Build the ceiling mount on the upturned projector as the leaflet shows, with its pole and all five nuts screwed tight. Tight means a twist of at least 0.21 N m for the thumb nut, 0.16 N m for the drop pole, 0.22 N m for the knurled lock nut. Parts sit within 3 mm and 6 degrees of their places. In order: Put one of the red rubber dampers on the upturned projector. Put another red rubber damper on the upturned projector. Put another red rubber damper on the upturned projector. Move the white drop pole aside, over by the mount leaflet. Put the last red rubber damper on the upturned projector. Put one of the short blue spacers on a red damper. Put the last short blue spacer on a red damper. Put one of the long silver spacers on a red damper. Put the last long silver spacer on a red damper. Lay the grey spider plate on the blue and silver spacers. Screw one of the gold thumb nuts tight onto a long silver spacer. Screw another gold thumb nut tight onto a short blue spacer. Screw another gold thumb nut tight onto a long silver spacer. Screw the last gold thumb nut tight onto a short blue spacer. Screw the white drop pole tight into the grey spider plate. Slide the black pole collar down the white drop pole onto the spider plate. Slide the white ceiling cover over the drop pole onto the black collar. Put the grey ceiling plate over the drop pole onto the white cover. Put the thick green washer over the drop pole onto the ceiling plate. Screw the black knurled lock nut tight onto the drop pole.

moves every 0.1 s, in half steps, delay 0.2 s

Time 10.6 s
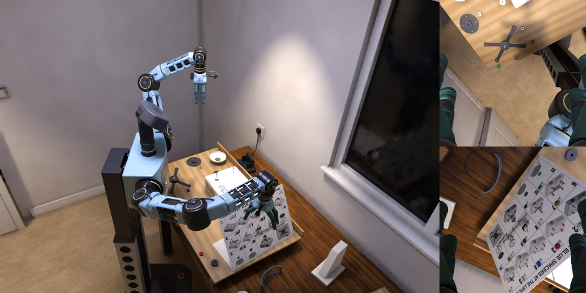C537 R553776498500600500408500539112t519434631i519566631m481566631r481434631e486729461 L481712654500600500500500400112t519566631i519434631m481434631r481566631e415696652

R496472498 L496472500e496464503
hold
hold
hold
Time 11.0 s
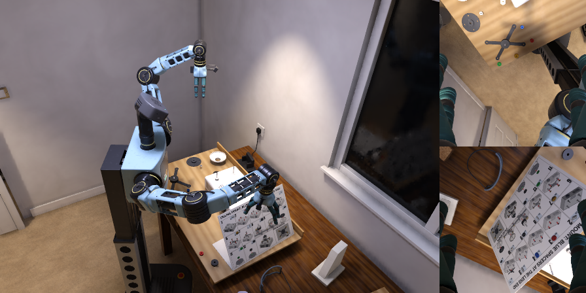C537 R553768498500600500408500539112t519434631i519566631m481566631r481434631e486720461 L481704653500600500500500400112t519566631i519434631m481434631r481566631e414687652

hold
B499503504
B496513515
B492527530
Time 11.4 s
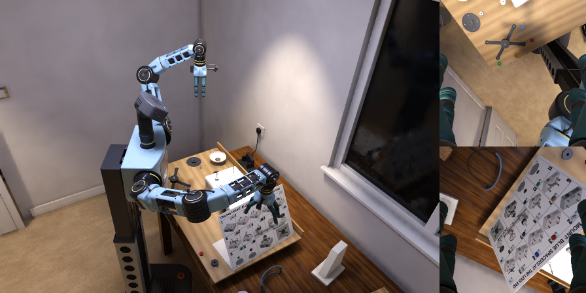C537 R553768498500600500408500539112t519434631i519566631m481566631r481434631e486719461 L481704654500600500500500400112t519566631i519434631m481434631r481566631e414687652

B488540544
B485547553
B483550556
B484547553
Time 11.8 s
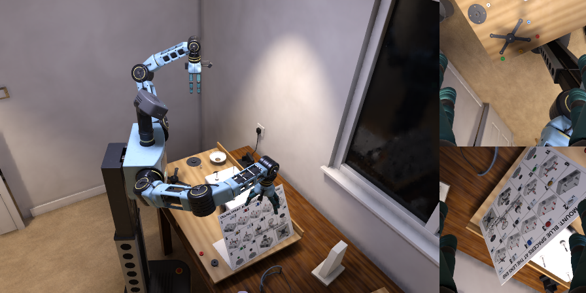C537 R554768516500600501405499532112t519434631i519566631m481566631r481434631e490719477 L471703665499600501508501400112t519566631i519434631m481434631r481566631e403687662

B488539544
B492526530
R507506477 B496512514
hold
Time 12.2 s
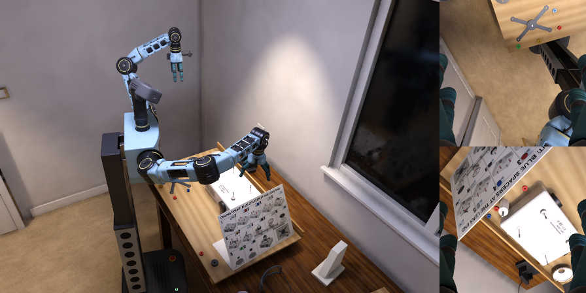C537 R550767563500600499401500517112t519434631i519566631m481566631r481434631e494719508 L444705698500600499523499403112t519566631i519434631m481434631r481566631e380687678

hold
hold
hold
hold
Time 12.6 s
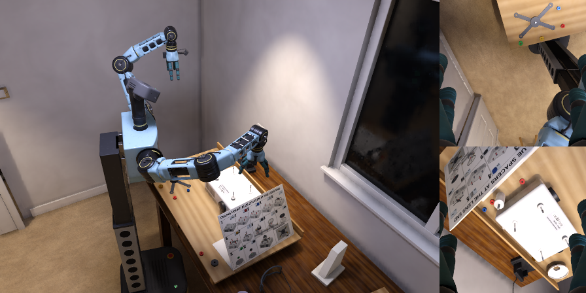C537 R550768565500600500401500515112t519434631i519566631m481566631r481434631e494720513 L442704697500600500525500403112t519566631i519434631m481434631r481566631e377686680

hold
hold
hold
hold
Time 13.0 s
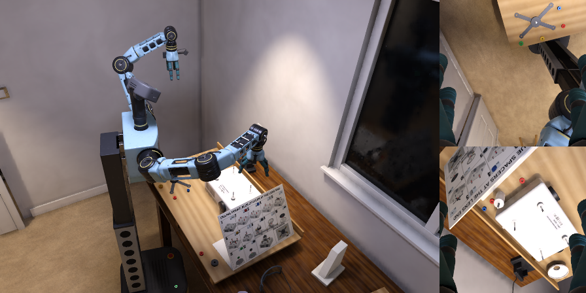C537 R549767567500600500401500515112t519434631i519566631m481566631r481434631e494719513 L440704699500600499525499403112t519566631i519434631m481434631r481566631e377687680

hold
hold
hold
R475518504t500504500i500495500m500496500r500504500
